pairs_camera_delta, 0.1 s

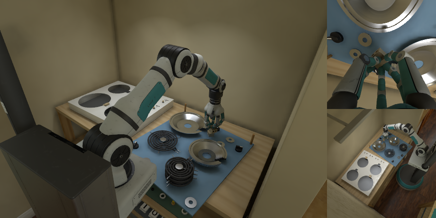R 283 92 1136, 4 86 52, -27 -49 83, 8, tips 0 -15 146, 23 -7 146, 6 8 146, -7 10 146, -24 -8 146. Base. Camera 761, 2 -86 -51

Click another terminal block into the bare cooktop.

position x=-47 y=-11 z=+8 rotation rx=+0.0 ry=+11.3 rz=+7.4 grip=-8 thumb thumb_x=+0 thumb_y=+15 thumb_z=-9 index index_x=-20 index_y=+4 index_z=-10 middle middle_x=-11 middle_y=-16 middle_z=-13 ring ring_x=+11 ring_y=-18 ring_z=-13 little little_x=+19 little_y=+7 little_z=-11 | base forward=+0 left=+0 turn_left=+0.0
